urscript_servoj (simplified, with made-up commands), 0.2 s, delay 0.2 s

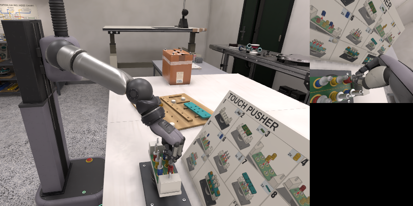R joints 145 72 3 52 116 37 -169, 437 -674 868, 0 -1 -100, 73 -69 0, 0, tips 13 32 105, 14 48 106, 6 37 57, -8 34 51. Torso joints 685. Base. Camera 303 -1099 1220, 18 90 -39, 98 -19 2
servoj([2.5248, 1.2650, 0.0512, 0.9145, 2.0177, 0.6485, -2.9468])
rq_move(255)
set_thumb([0.013, 0.032, 0.105])
set_index([0.014, 0.048, 0.106])
set_middle([0.006, 0.037, 0.057])
set_ring([-0.008, 0.034, 0.051])
set_torso([0.685])
set_base([0.000, 0.000, 0.0000])

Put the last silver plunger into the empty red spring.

servoj([2.4676, 1.2715, 0.0830, 0.9028, 2.0335, 0.6255, -2.9556])
set_thumb([0.014, 0.038, 0.103])
set_index([0.015, 0.041, 0.104])
set_ring([-0.008, 0.035, 0.051])
set_base([0.000, 0.000, 0.0001])
